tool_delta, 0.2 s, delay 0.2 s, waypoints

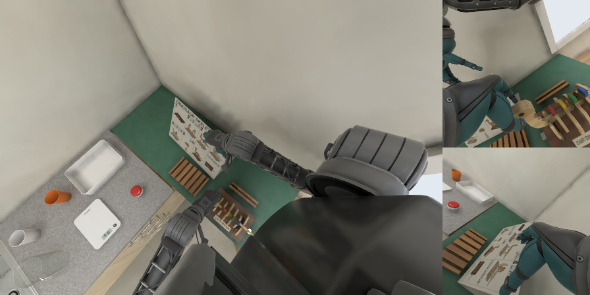R -24 640 206, 0 100 0, -77 0 64, 96, tips 15 -12 123, 21 106 124, 4 106 125, -13 107 122. L -40 719 -6, 0 100 4, -63 3 -78, 24, tips 15 -20 124, 15 -74 125, 7 -44 72, -10 -40 65. Base. Camera 976, 0 95 31, 100 0 0

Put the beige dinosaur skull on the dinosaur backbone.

R500499501 L500500490499500500499t500500500i500501500m500500501r500500500 B500500500
